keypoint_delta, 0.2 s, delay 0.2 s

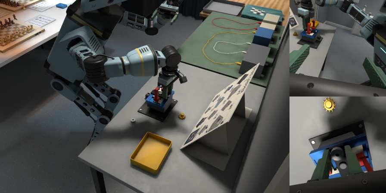R 110 765 894, 0 100 0, -60 0 -80, 29. L 102 609 1364, -43 21 -88, -90 -4 44, 110. Base. Camera 870, 0 66 75, 100 0 0

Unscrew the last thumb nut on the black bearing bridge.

R499500499521499463481499540 L500500500 B500500500
